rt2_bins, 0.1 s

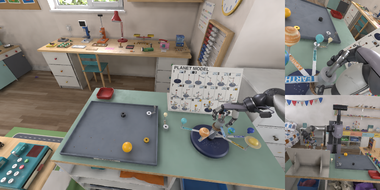R 436 -418 973, -22 30 -93, 80 60 0, 40, tips 13 13 105, 20 65 105, 6 66 106, -9 34 54. Base. Head -8 41. Camera 134 -15 1439, 75 -10 -66, -14 -99 0

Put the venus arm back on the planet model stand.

0 128 128 142 128 128 128 127 128 128 128 128 128 128 128 128 128 128 128 128 128 128 128 128 128
